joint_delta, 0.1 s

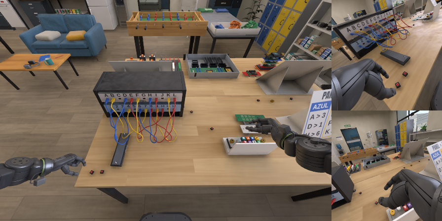R joints 24 102 -59 131 -11 -28 166, 442 -344 253, 49 58 -64, 76 -65 0, 12, tips 13 22 105, 13 56 105, 5 36 62, -8 34 55, -18 33 50. L joints 55 90 -106 100 159 -22 -74, 330 388 73, -15 -32 -94, -91 41 0, 18, tips 13 -18 105, 13 -60 105, 5 -37 63, -8 -34 55, -18 -33 50. Torso joints 872. Base. Head 0 48. Camera 131 0 691, 67 0 -75, 0 -100 0

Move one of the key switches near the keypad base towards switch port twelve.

R501500499500499500501499t500500500i500500500m500500500r500500500l501500499 L491487494489530510465500t500500500i500500500m500500499r500500500l500500501 B500500500
